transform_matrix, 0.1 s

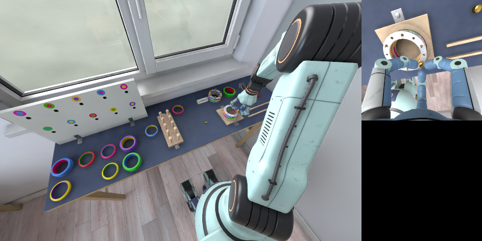R 330 -325 64, -1 1 -100, -69 -72 0, 15, tips 0 -17 132, 13 7 132, -13 8 132. Base. Camera 43 182 640, 51 -22 -83, -39 -92 0
matrix: 0.719 -0.695 -0.005 0.330 -0.695 -0.719 0.007 -0.325 -0.009 -0.002 -1.000 0.064; gripper: 0.015; thumb: 0.000 -0.017 0.132; index: 0.013 0.007 0.132; middle: -0.013 0.008 0.132
base: 0.000 0.000 0.000

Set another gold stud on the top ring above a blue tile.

matrix: 0.728 -0.685 -0.002 0.348 -0.685 -0.728 0.015 -0.339 -0.012 -0.010 -1.000 0.076; gripper: 0.020; thumb: 0.000 -0.018 0.132; index: 0.016 0.009 0.133; middle: -0.015 0.009 0.132
